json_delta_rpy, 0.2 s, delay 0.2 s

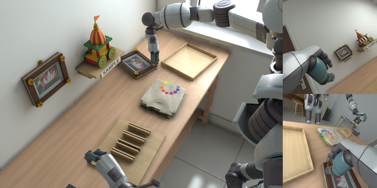R 770 -359 61, 0 0 -100, -55 84 0, 16, tips 21 39 153, 33 74 154, 9 77 154. L 533 472 247, 75 -15 -64, -63 13 -77, 24, tips 21 -35 153, 30 -80 155, 6 -80 155. Base. Camera 115 820 1112, 38 -60 -71, -85 -53 -1

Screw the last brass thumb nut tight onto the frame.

{"right": {"grip": 0.00, "thumb": {"thumb_x": 0.0, "thumb_y": 1.0, "thumb_z": -1.0}, "index": {"index_x": 0.4, "index_y": -1.1, "index_z": -0.5}}, "left": {"grip": 0.20}}
